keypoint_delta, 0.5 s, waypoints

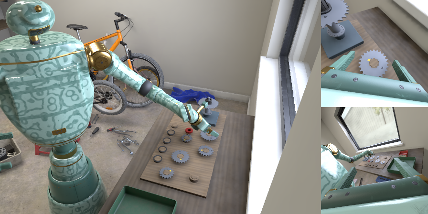R -483 568 604, 93 7 36, 34 19 -92, 110. L 257 847 1067, 64 69 34, 43 5 -90, 110. Base. Camera 919, 0 56 83, 100 0 0

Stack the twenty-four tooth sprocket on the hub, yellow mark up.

R500500500 L501531499505494497503504496 B500500500
